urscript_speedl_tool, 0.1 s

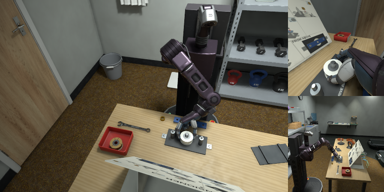R 132 737 463, -11 75 -66, -99 -1 14, 45, tips 12 10 104, 20 68 105, 5 66 106, -8 36 47, -18 35 43. Base. Camera 771, -5 71 70, 100 8 0

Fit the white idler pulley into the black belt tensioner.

speedl(in_tool([-0.002, -0.002, -0.002, 0.00, 0.00, 0.00]), a=5)
rq_move(161)
set_thumb([0.000, 0.000, 0.000])
set_index([0.000, 0.000, 0.000])
set_middle([0.000, 0.000, 0.000])
set_ring([0.000, 0.000, 0.000])
set_little([0.000, 0.000, 0.000])
set_base([0.000, 0.000, 0.00])
